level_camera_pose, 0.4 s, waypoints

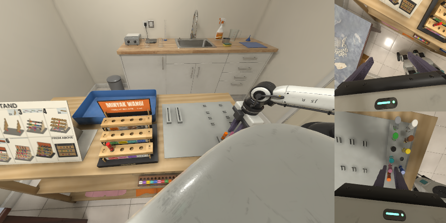R 341 491 331, 0 100 -1, 6 -1 -100, 28. L -450 240 -33, 0 100 0, 80 0 60, 128. Base. Head -37 45. Camera 564, 0 71 71, 100 0 0
R585623333500600499506499400028 L387560242500600500580500560128 B500500500 E500500

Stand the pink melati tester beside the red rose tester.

R585624333500600500506500400000
